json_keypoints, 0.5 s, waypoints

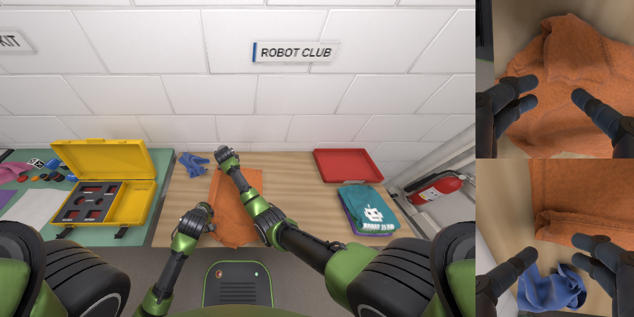R 661 100 95, 17 17 -97, -98 0 -18, 34, tips 0 -26 145, 12 25 147, -12 25 147. L 332 123 87, 4 -17 -98, 99 15 2, 34, tips 0 26 145, 12 -25 147, -12 -25 147. Base. Head 0 52. Camera 102 1 856, 62 0 -79, 0 -100 0
{"right": {"points": [640.0, 79.0, 210.9, 687.6, 99.8, 99.4, 634.3, 100.0, 89.8], "thumb": [0.0, -26.2, 145.4], "index": [11.5, 25.4, 146.8], "middle": [-11.5, 24.7, 146.8]}, "left": {"points": [327.2, 142.8, 205.7, 358.8, 126.7, 87.9, 305.6, 118.4, 87.1], "thumb": [0.0, 26.0, 145.4], "index": [11.5, -25.2, 146.8], "middle": [-11.5, -24.8, 146.7]}, "base": [0.0, 0.0, 0.000], "head": [0.001, 0.908]}

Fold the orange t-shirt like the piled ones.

{"right": {"points": [647.1, 78.6, 206.4, 693.9, 99.4, 94.5, 640.6, 99.6, 85.3], "thumb": [0.0, -26.6, 145.4], "index": [11.5, 25.6, 146.8]}, "left": {"points": [334.5, 142.5, 203.2, 365.6, 126.4, 85.3, 311.9, 118.0, 84.8], "thumb": [0.0, 26.0, 145.3], "index": [11.5, -25.6, 146.6], "middle": [-11.5, -24.9, 146.6]}, "base": [0.0, -0.1, 0.000], "head": [0.001, 0.909]}
